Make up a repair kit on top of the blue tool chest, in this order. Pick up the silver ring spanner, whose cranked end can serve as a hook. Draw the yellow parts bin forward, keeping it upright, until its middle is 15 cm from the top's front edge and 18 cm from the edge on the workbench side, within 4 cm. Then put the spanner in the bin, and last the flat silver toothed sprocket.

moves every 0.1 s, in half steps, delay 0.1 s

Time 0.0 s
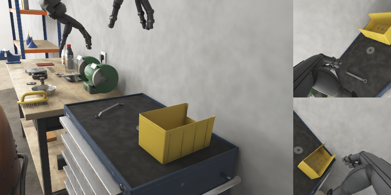C520 R491510404500600500584500554081t513490603i518589604m503590605r489590602e428435332 L440534460500600500416500446081t513510603i518411604m503411605r489410602e372437414

hold
R500502500 L500502500
R500512500e500512500 L500512500e500512500
R500526500e500528500 L500526500e499528499
R499538499e499540499 L500538500e499540499
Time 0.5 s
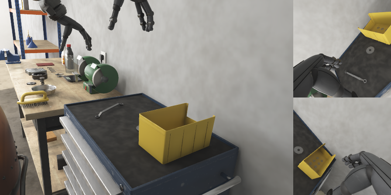C520 R491513404500600500584500554081t513490603i518589604m503590605r489590602e428437333 L439538460500600500416500446081t513510603i518411604m503411605r489410602e372440414

R500546500e500544500 L500546500e501544501
R500554500e501544504 L500554500e504546507
R500550500e500542503 L500550500e503544506
R500540500e499540501 L500542500e500542500
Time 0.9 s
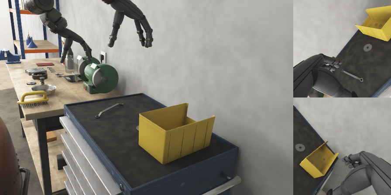C520 R491524404500600500584500554081t513490603i518589604m503590605r489590602e428447333 L440549460500600500416500446081t513510603i518411604m503411605r489410602e373450415

R499538499e499540499 L499538499e499540499
R499540499e500540500 L499540499e500540500
R500536500e501540499 L500536500e499540499
R500540500e500542500 L500540500e500542500
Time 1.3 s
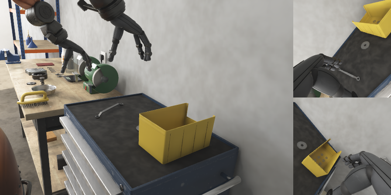C520 R491533404500600500584500554081t513490603i518589604m503590605r489590602e428456333 L439557460500600500416500446081t513510603i518411604m503411605r489410602e373458415

R500542500e500542500 L500542500e500542500
R500540500e500542500 L500540500e500542500
R501540499e500542500 L500540500e500542500
R499540499e500542500 L500540500e500542500
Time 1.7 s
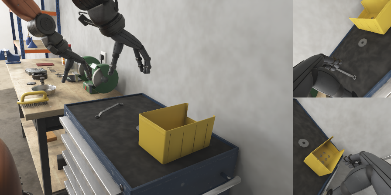C520 R492542404500600501584500554081t513490603i518589604m503590605r489590602e428465333 L440566460500600500416500446081t513510603i518411604m503411605r489410602e373468415

R499540499e500542500 L500540500e500542500
R500536500e500540497 L500536500e497540497
R500526500e500538494 L499526499e494536492
R500512500 L499512499e496520493
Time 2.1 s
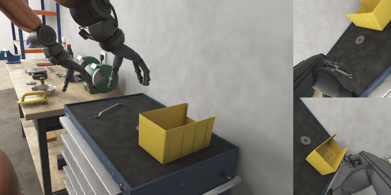C520 R491550404500600500584500554081t513490603i518589604m503590605r489590602e428474333 L439574460500600500416500446081t513510603i518411604m503411605r489410602e372476414

hold
hold
hold
hold
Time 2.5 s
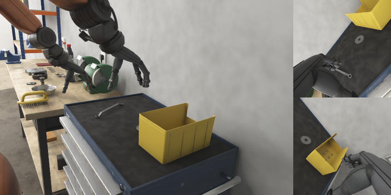C520 R491550404500600501584500554081t513490603i518589604m503590605r489590602e428475332 L439574460500600500416500446081t513510603i518411604m503411605r489410602e372477414

L503514508501498501500t500498501i500502501m500502500r500502500
L509528517504494504500t500489501i500512501m500512500r500512500
L513542527507490507500t500489501m500512500r500512500
R501500499 L517550531509490508500t500487500i500511500m500512500r500512500
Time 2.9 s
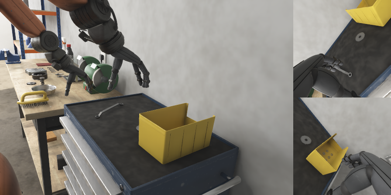C520 R491550404500600501584500554081t513490603i518589604m503590605r489590602e428475332 L441580463497600503418499443068t513501605i518422606m503420605r489420602e380478416

L516554532509490508500t500489500i500510500m500512500r500512500
L515556534507488507500t500488500i500511500m500512500r500512500
L516554535507488507500t500495500i500502500m500501500r500505500
L517554534509490508500t501483498i500508499m500503499r500504500
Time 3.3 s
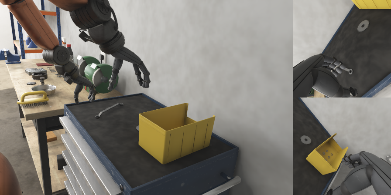C520 R491550404500600501584500554081t513490603i518589604m503590605r489590602e428475332 L444592471490599507423497436044t513489605i518432606m503432605r490432602e397485419

L516554532509490508500t500497500i500504500m500504500r500503500
L515554531509490508500t500489498i500508499m500506499
L512544525507492507500t499504500i500501500m500503500
L509530520507494504500i500499500
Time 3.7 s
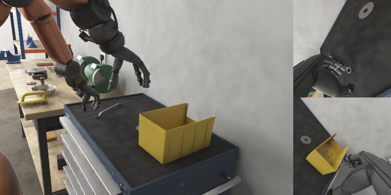C520 R492550404500600500584500554081t513490603i518589604m503590605r489590602e428475332 L448603478483598512428496430030t513480604i518438605m503436605r490435602e412494420

L504514510504496501500
L501504501
L500500500
hold
hold
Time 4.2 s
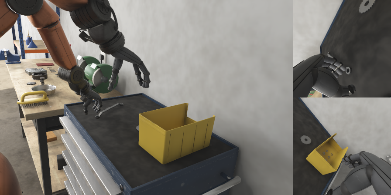C520 R491550404500600501584500554081t513490603i518589604m503590605r489590602e428475332 L448605479483598514430497429037t512485604i518436605m503436605r490435602e415496420

L499504501
L497506503
L499508504
L499508504
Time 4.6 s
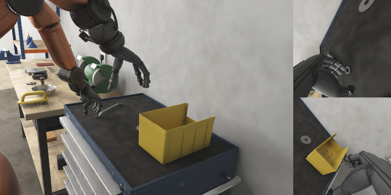C520 R491550404500600500584500554081t513490603i518589604m503590605r489590602e428475332 L448606480483598514430497429037t512485604i518436605m503436605r490435602e415497421

L496510504
L496508504
L499508504
L499508504
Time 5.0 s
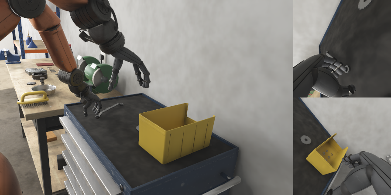C520 R491550404500600500584500554081t513490603i518589604m503590605r489590602e428475332 L448608481483598514430497429037t512485604i518436605m503436605r490435602e415498423

L499510504
L497508506
L499508507
L500506508
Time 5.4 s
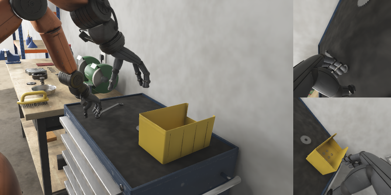C520 R491550404500600500584500554081t513490603i518589604m503590605r489590602e428475332 L447610482483598514430497429037t512485604i518436605m503436605r490435602e416500425

L502506507
L502506507
L499506507
L499506507
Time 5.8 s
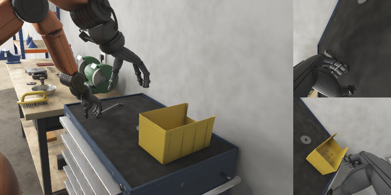C520 R492550404500600501584500554081t513490603i518589604m503590605r489590602e428475332 L447612484483598513430497429037t512485604i518436605m503436605r490435602e416501426

L500506508
L500506508
L500508508
L499498496
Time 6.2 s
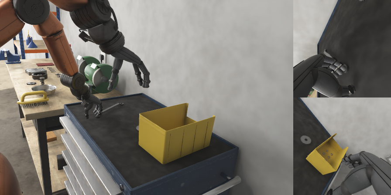C520 R491550404500600501584500554081t513490603i518589604m503590605r489590602e428475332 L448613486483598514429498429036t512485604i518437605m503437605r490435602e416503428

L498496493m500499501
Li500499501
Li500499500
hold
hold
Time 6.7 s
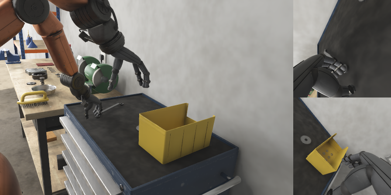C520 R491550404500600501584500554081t513490603i518589604m503590605r489590602e428475332 L447613485483598514430497429037t512485604i518436605m503436605r490435602e416502427

L500502500
Li499500500
L501502493i499500500
L504502484i500500501
L507504473m501499500
L509504462i500501500
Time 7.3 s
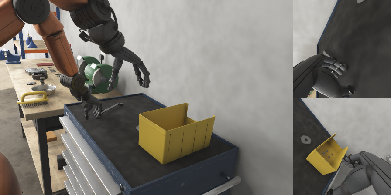C520 R491550404500600500584500554081t513490603i518589604m503590605r489590602e428475332 L448613482483598514430498429037t512485604i517435606m503436605r490435602e417501425

L508506455
L509508453499500501500
L509508459
L507508467i501503499
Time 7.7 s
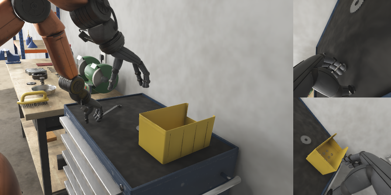C520 R491550404500600501584500554081t513490603i518589604m503590605r489590602e428475332 L450613473483598514430498429038t512485604i517434605m503436605r490435602e421500419

L503508480
L500508489
Li501504500
Li501505500
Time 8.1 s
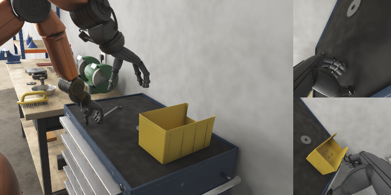C520 R491550404500600500584500554081t513490603i518589604m503590605r489590602e428475332 L451613471483598514430498429038t512485604i517434605m503436605r490435602e422500417

hold
L500492500499500501500i501506500
L500478497
L501470504496508501500
L506470511492518500500i499499500
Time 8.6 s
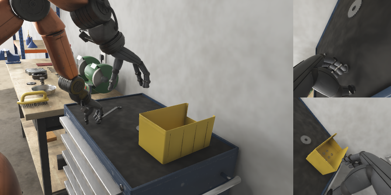C520 R492550404500600500584500554081t513490603i518589604m503590605r489590602e428475332 L451610470483598514429497429035t512485604i518439605m504435605r490435602e419497417

L509478522489524497500i499497501
L510492527487528496500m499500500
L510498527487532496500i500498500
L512500525489532495500
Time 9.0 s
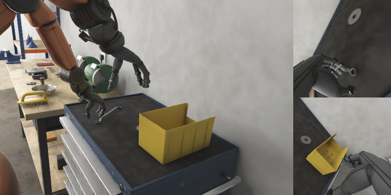C520 R491550404500600501584500554081t513490603i518589604m503590605r489590602e428475332 L453607475486599508417493444037t512485604i518436606m503435605r490435602e405497431

L512500525489530495500
L512502525487530496500
L512500528487532496500
L510502527487532496500
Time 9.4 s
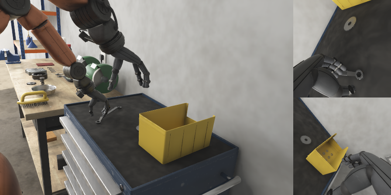C520 R491550404500600501584500554081t513490603i518589604m503590605r489590602e428475332 L456607480490599503406491466037t512485604i518436605m503435605r490435602e390506447

L512500525489530495500
L513500524489530495500
L513502524487530496500
L512502525487530496500
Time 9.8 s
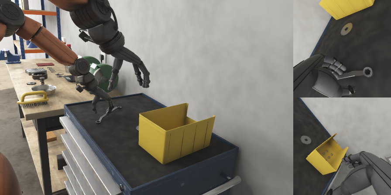C520 R491550404500600501584500554081t513490603i518589604m503590605r489590602e428475332 L459607486493600496401492490037t512485604i518436605m503435605r490435602e382519457

L513502527487530496500
L513502527489532495500
L513502524489532495500
L512502522487528496500
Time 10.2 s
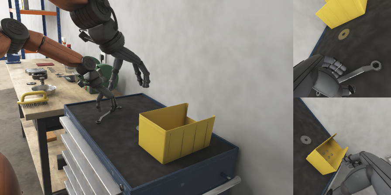C520 R491550404500600501584500554081t513490603i518589604m503590605r489590602e428475332 L462608492494599489401496514037t512485604i518436605m503435605r490435602e385534461

L510502518489524497500
L509500514493518499500
L504500507497512500500
L501500501
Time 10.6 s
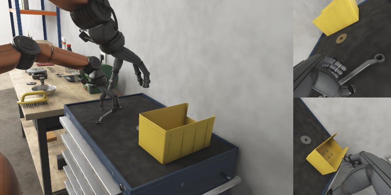C520 R492550404500600500584500554081t513490603i518589604m503590605r489590602e428475332 L464608495494598482405499530037t512485604i518436605m503435605r490435602e393545461

L499500501500500500500
hold
L500498500
hold
